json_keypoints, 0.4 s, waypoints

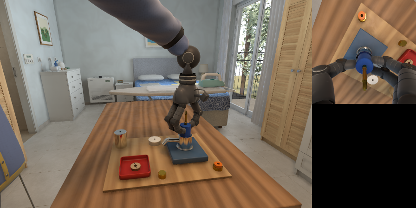R 837 91 927, 0 0 -100, -83 -56 0, 34, tips 0 -29 159, 15 27 159, -15 26 160. Base. Camera 699 -468 1197, 5 96 -28, 100 -5 -1
{"arm": {"points": [836.9, 90.3, 1047.3, 858.9, 105.8, 927.4, 814.7, 75.7, 927.3], "thumb": [0.0, -29.4, 158.6], "index": [15.2, 27.0, 159.2], "middle": [-15.2, 26.3, 159.7]}, "base": [0.0, 0.0, 0.000]}

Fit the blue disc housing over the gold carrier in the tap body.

{"arm": {"points": [837.4, 89.7, 1047.5, 863.2, 108.2, 927.5, 810.7, 71.7, 927.6], "thumb": [0.0, -35.5, 158.6], "index": [15.2, 33.0, 159.3], "middle": [-15.2, 32.2, 159.7]}}
